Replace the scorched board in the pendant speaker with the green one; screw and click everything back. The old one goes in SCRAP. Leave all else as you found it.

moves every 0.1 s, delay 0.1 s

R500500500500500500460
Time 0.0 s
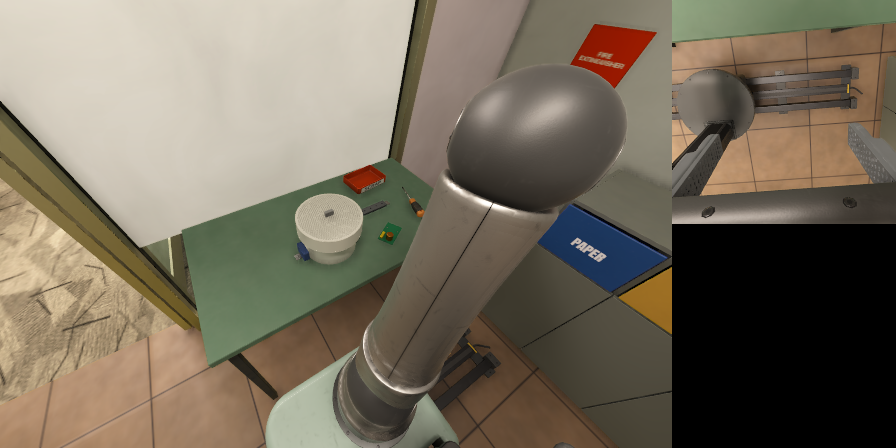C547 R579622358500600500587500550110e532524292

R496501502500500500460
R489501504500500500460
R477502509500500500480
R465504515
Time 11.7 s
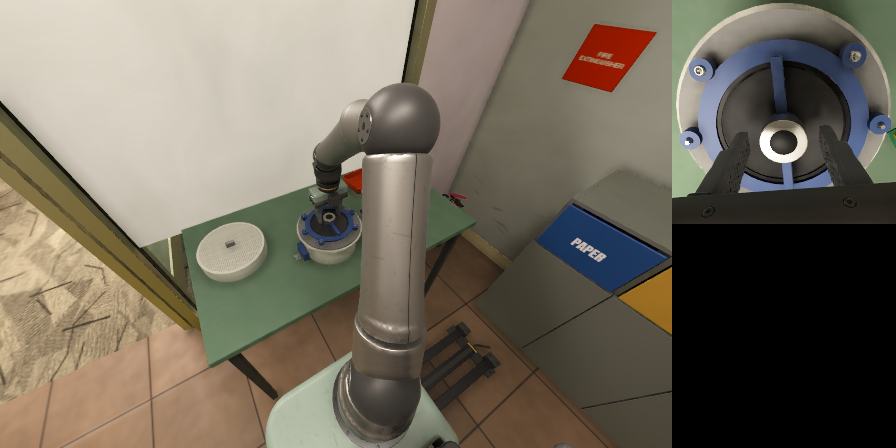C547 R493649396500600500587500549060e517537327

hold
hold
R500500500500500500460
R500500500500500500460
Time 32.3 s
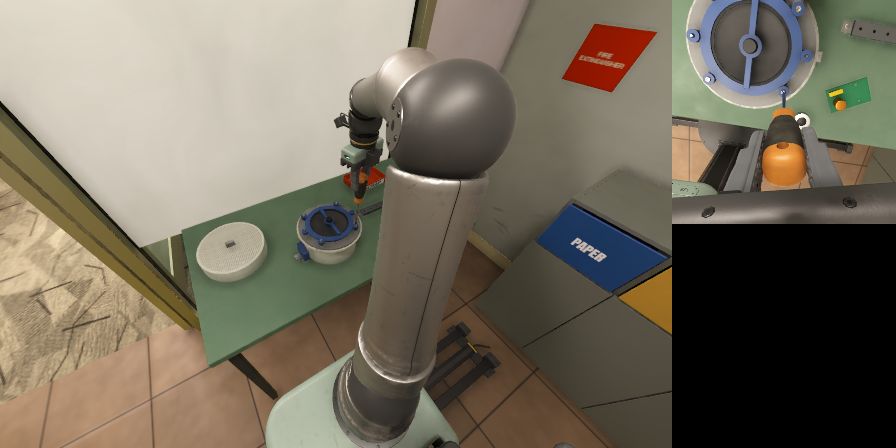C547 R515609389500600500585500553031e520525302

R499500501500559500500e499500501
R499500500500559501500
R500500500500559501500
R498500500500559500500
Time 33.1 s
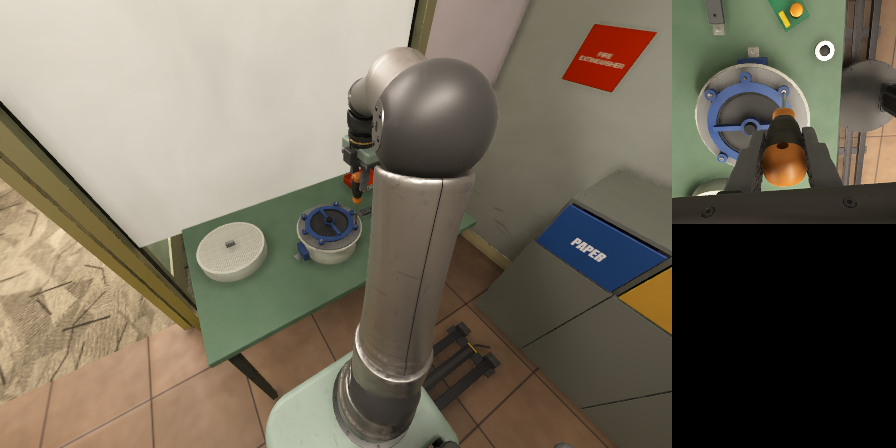C547 R514609389500600500543500410031e518525302

R500503501500559500500
R500506501500551500500
R500504500500509500500
R500502499500465500500
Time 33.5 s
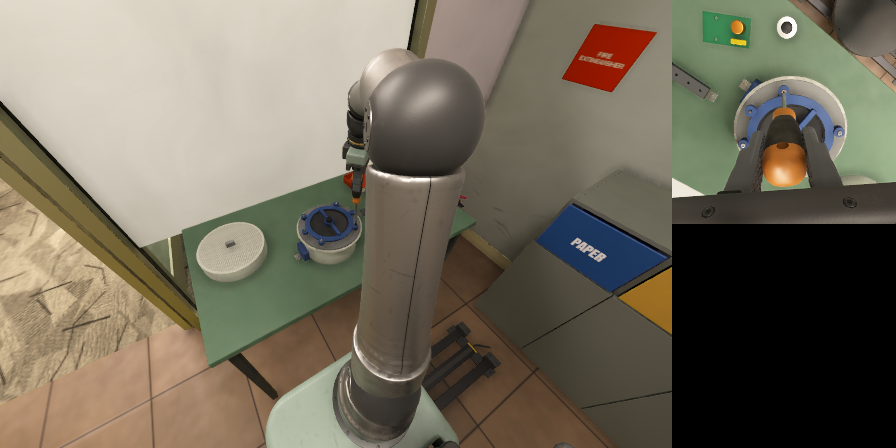C547 R514610390500600500460500408031e516526303

R500502499500445500500
R500502499500440500500e508500500
R500502499500439500500
R501502499500439500500
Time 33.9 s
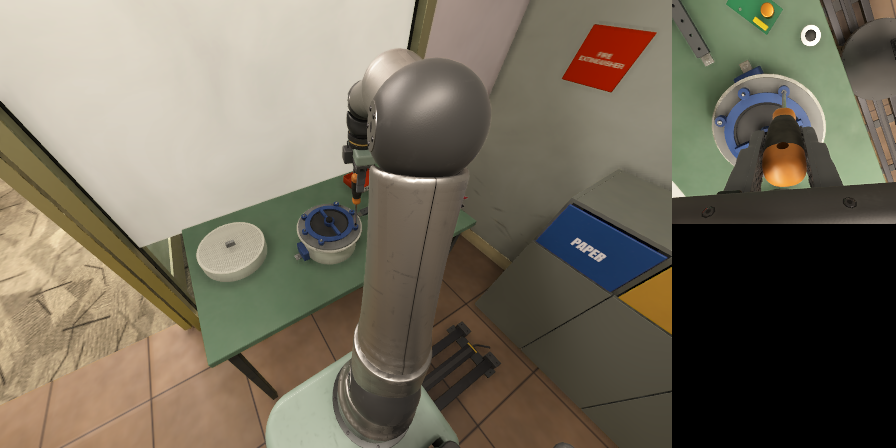C547 R514610389500600500527500404031e518525303

R500502499500439500500
R501502500500440500500
R501502500500440500500
R501502500500440500500
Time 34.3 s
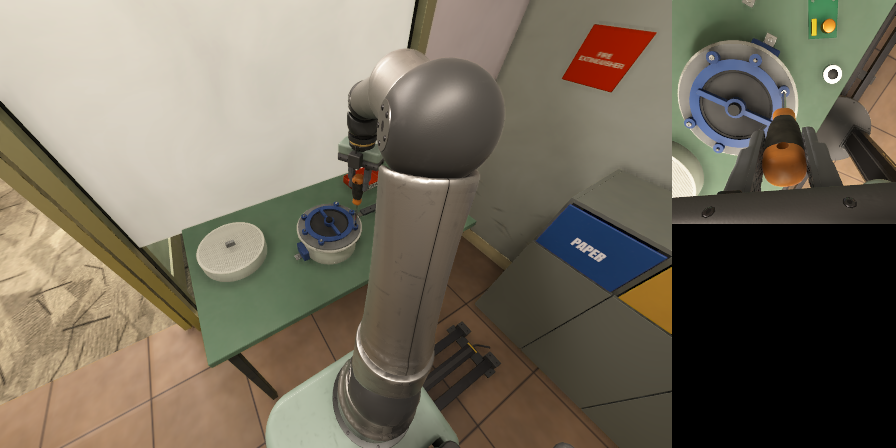C547 R514610389500600500592500461031e519525302

R501502500500439499500
R501502501500439500500
R501502501500440500500
R501502501500440500500
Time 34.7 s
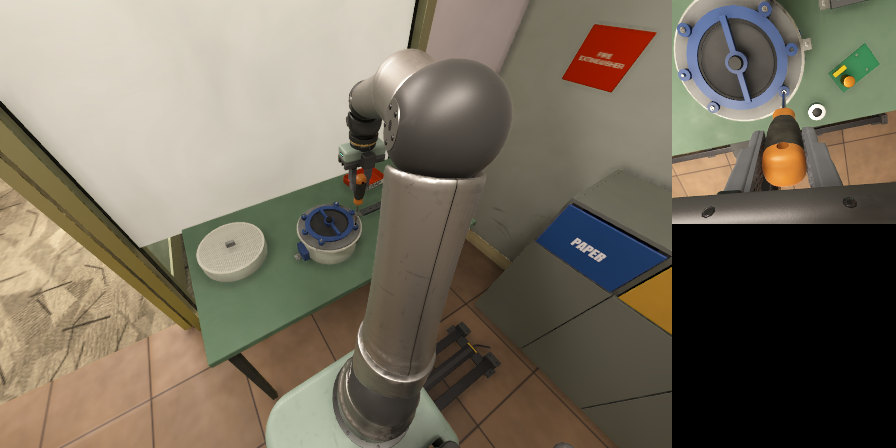C547 R515610389500600500588500548031e521525303

R500502501501439500500e509501501
R500502501501439500500
R500502501500440500500
R500502502500440500500
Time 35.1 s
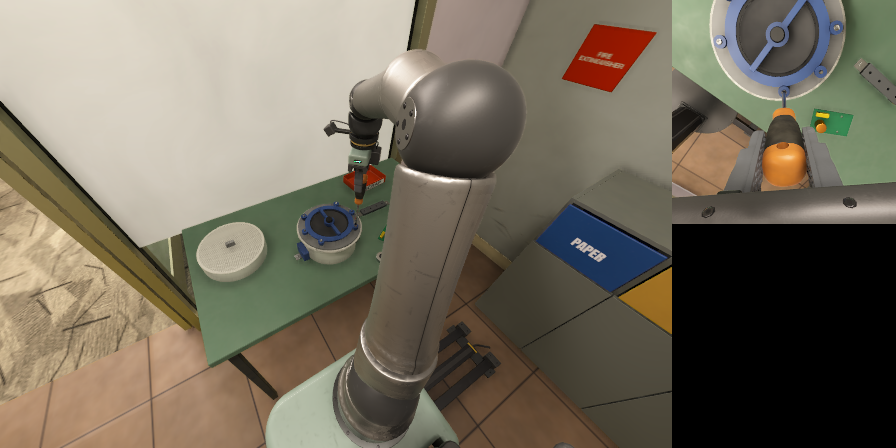C547 R515610389500600500518500598031e524526303

R500503501500440500500
R500503501500439500500
R499503501500439500500
R499503501500444500500
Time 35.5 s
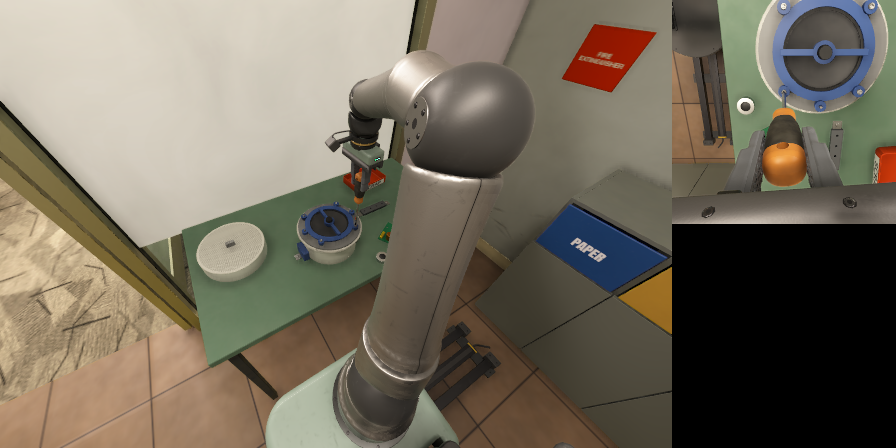C547 R515610390500600500426500567031e527526304

R500503500500465500500
R500503500500487501500
hold
hold
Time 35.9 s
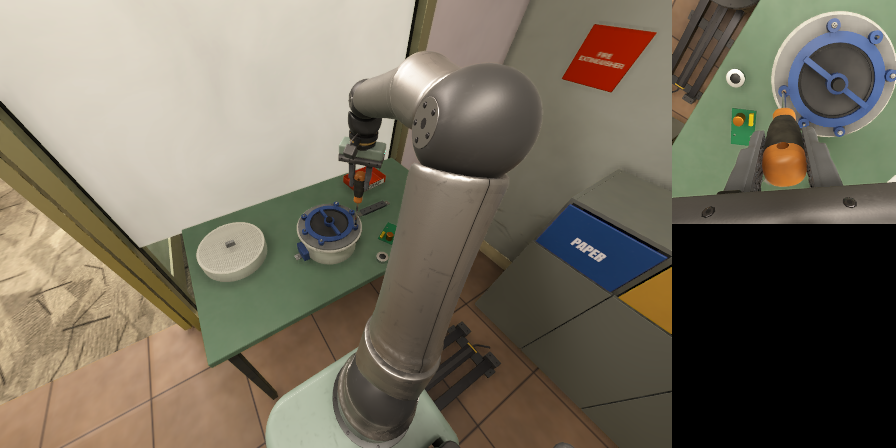C547 R515610390500600500405500532031e528527304

R500496500500524500500
R501491499500549500500
R500493499500557500500
R500500499500558500500
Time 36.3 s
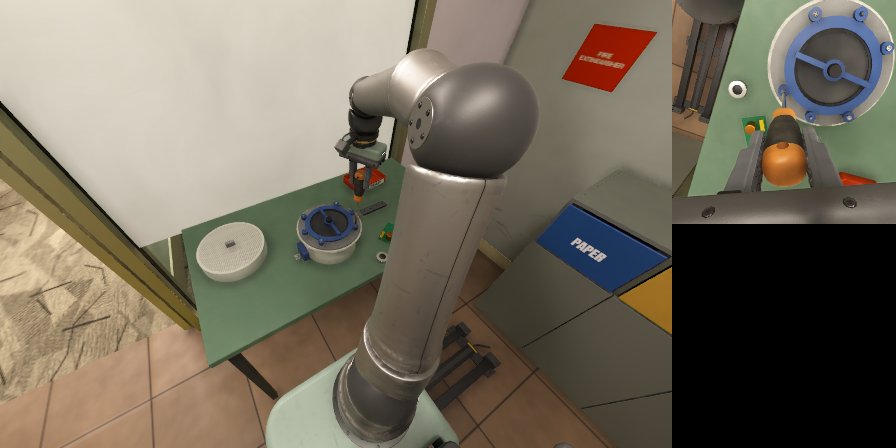C547 R515608390500600500423500563031e526526303

R500503500500559500500
R500502499500559500500e498499499
R500501499500559500500
R501501499500559500500
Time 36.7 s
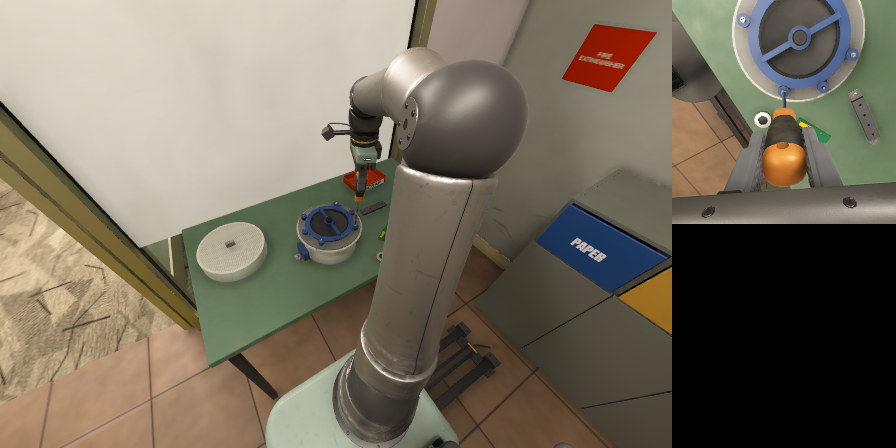C547 R515609389500600500512500599031e524526302

R499500499500559500500
R499500499500559500500
R499500499500559500500
R499500500500559500500
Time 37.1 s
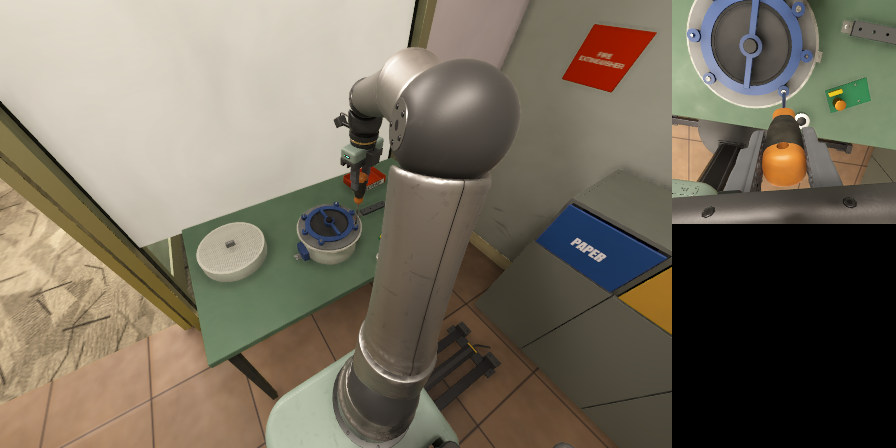C547 R515609389500600500578500562031e522525302

R499500500500559500500
R499500500500559500500
R499499500500559501500
R499499501500559501500
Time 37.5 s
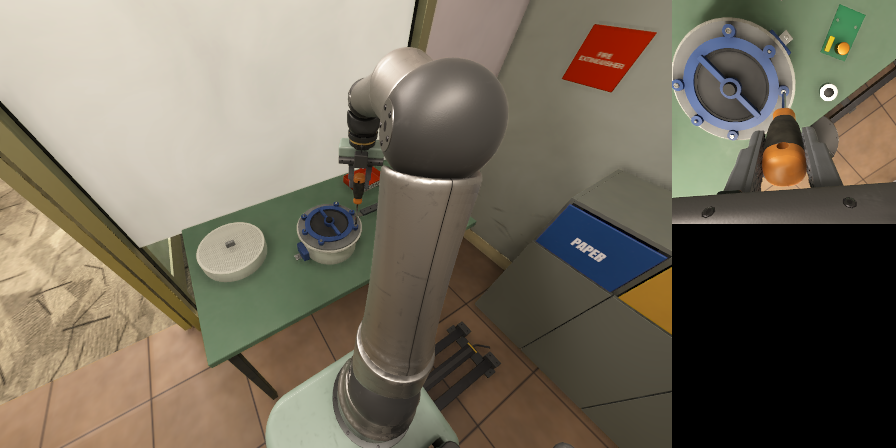C547 R514610389500600500594500466031e519525302

R500500501500559500500
R500500501500558500500
R500500501500559500500e499501500
R500500501500559500500
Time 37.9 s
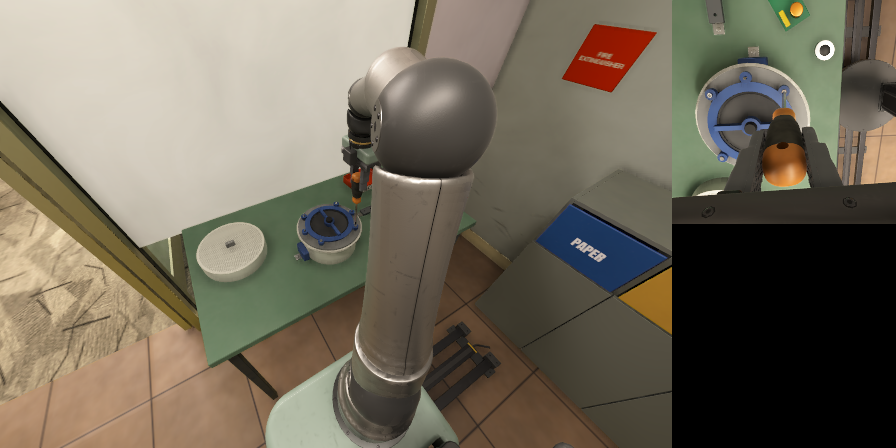C547 R514609389500600500543500410031e518525302

R500503501500559500500
R499506500500551500500
R500505500500509500500
R500502499500465500500
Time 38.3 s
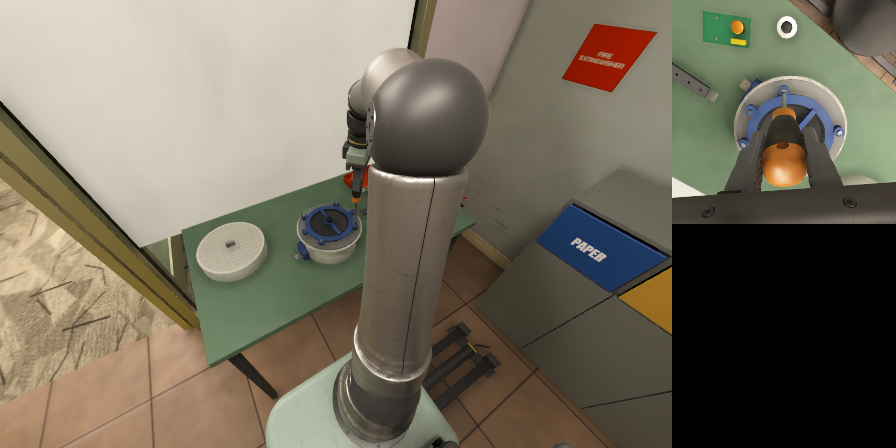C547 R514610390500600500460500408031e517525303

R500502499500445500500
R500502499500440500500
R500502500500439500500
R501502500500440500500
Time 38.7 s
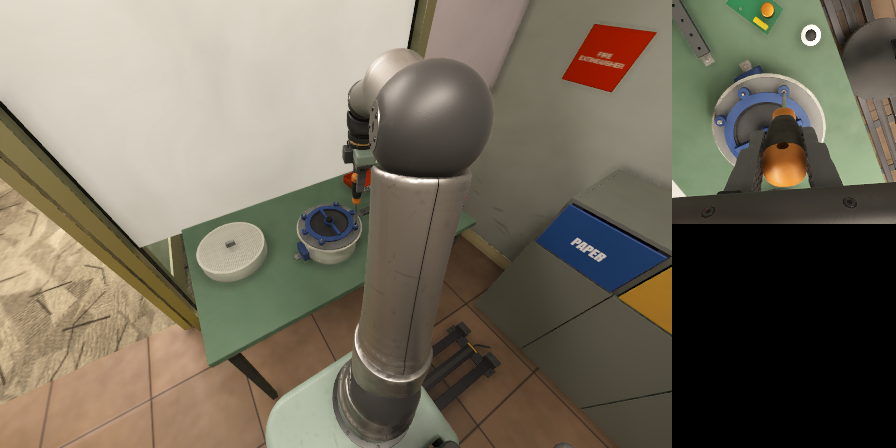C547 R514610389500600500538500407031e518525303

R501502500500440500500
R501502500500440500500e508500500
R501502500501439500500
R501502500501439500500
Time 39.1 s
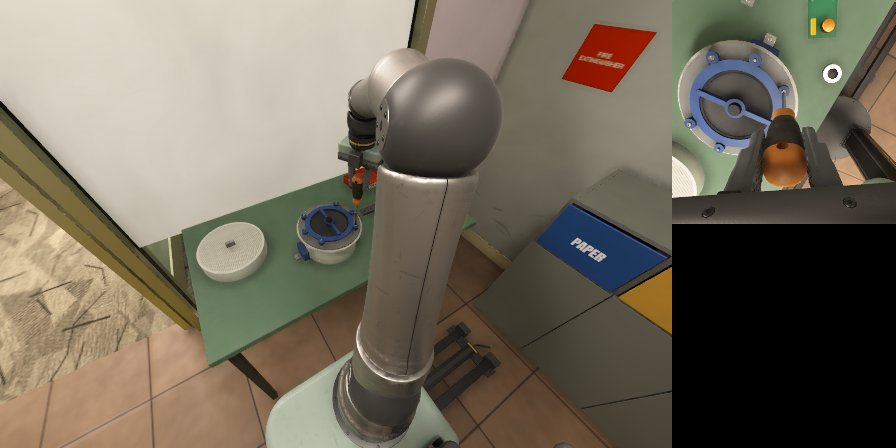C547 R514610389500600500592500461031e520525303

R500502500501440499500
R500502501500440499500
R501502501500439500500
R501502501500439500500
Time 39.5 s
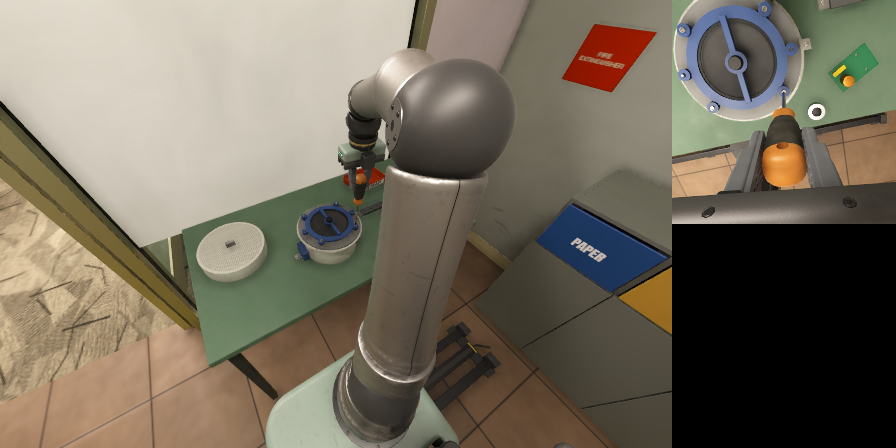C547 R515610389500600500582500557031e522525302

R501502501500440500500
R501502502500440500500
R500502502500440500500e510501503
R500502501500440500500
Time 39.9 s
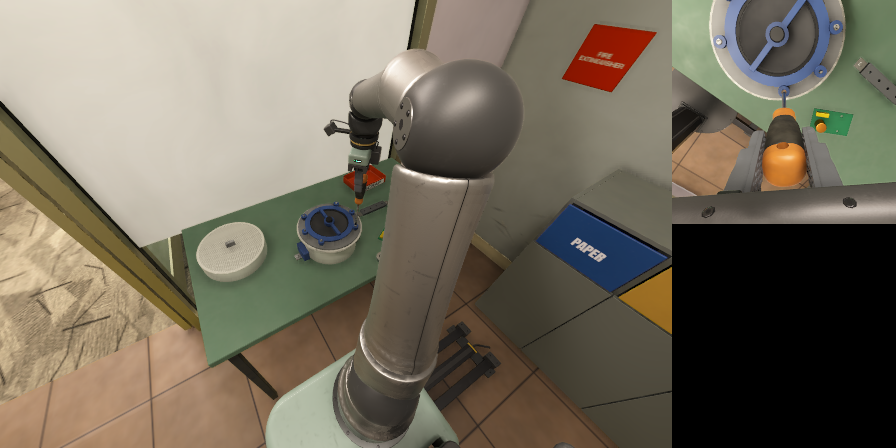C547 R515610389500600500518500598031e523526303

R500502501500439501500
R499502501500439500500
R499502501500440500500
R499502501500444500500
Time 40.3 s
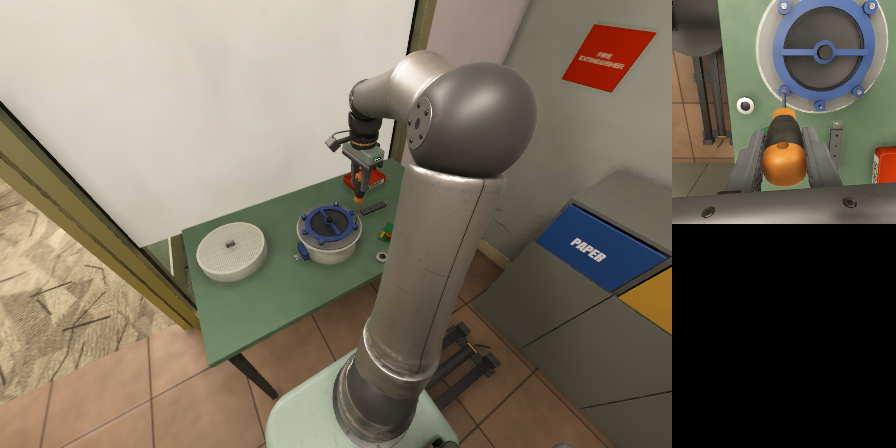C547 R515610390500600500434500575031e527526304

R500503500500464501500
hold
R500503500500497500500
hold
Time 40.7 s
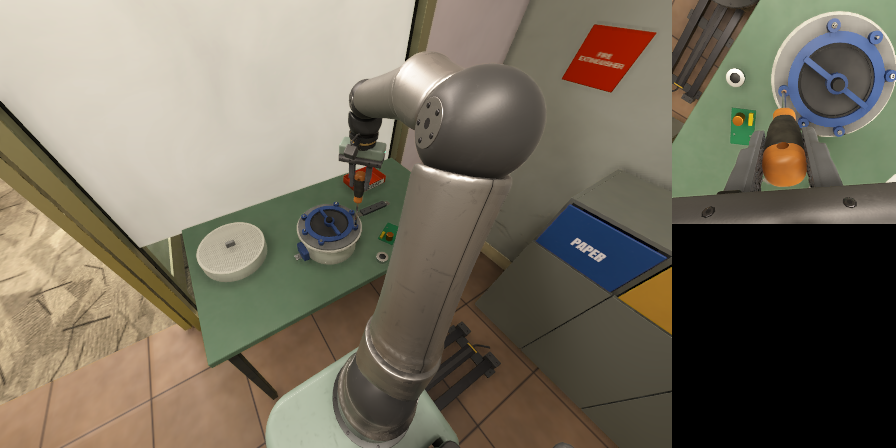C547 R515610390500600500405500532031e529527304

hold
R500496500500524500500
R501491499500549500500
R501493499500558500500
